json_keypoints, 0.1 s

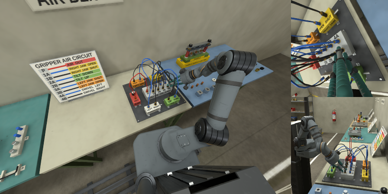R 516 -175 97, 41 48 -78, 41 -86 -31, 25. Base. Head -13 55. Camera 10 153 714, 56 -13 -82, -22 -98 0
{"arm": {"points": [467.0, -232.4, 190.2, 506.8, -155.5, 104.1, 525.2, -193.6, 90.2]}, "base": [0.0, 0.0, 0.000], "head": [-0.221, 0.961]}

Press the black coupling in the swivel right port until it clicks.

{"arm": {"points": [460.0, -241.0, 204.2, 499.8, -164.2, 118.1, 518.2, -202.3, 104.2]}, "base": [0.0, 0.1, 0.000]}
